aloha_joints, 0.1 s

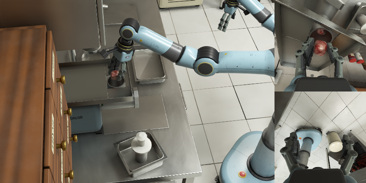R joints 30 0 86 0 -115 0, 516 -241 928, 0 0 -100, 0 -100 0, 104. L joints 72 26 39 -4 -100 -136, 632 572 1139, 11 27 -96, -94 35 -1, 34. Torso joints 534. Camera -97 1392 2333, 39 -51 -76, -79 -61 1
[1.257, 0.457, 0.688, -0.065, -1.745, -2.366, 0.33, 0.517, 0.000, 1.508, 0.000, -2.011, 0.000, 1.00, 0.534]

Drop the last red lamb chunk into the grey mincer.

[1.230, 0.453, 0.697, -0.069, -1.726, -2.358, 0.30, 0.517, 0.000, 1.508, 0.000, -2.011, 0.000, 1.00, 0.534]
